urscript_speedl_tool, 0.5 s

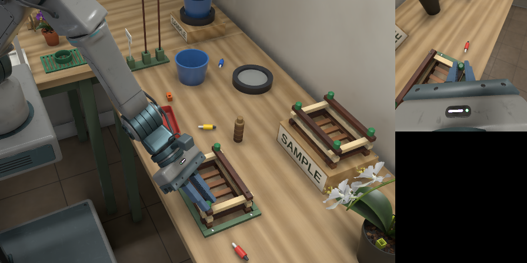R 28 749 564, 61 67 -42, -56 -1 -83, 15. Base. Camera 828, 1 69 72, 100 -1 0

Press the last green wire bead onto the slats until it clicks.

speedl(in_tool([0.004, 0.000, -0.003, 0.00, -0.01, 0.00]), a=5)
rq_move(176)
set_base([0.000, 0.000, 0.000])
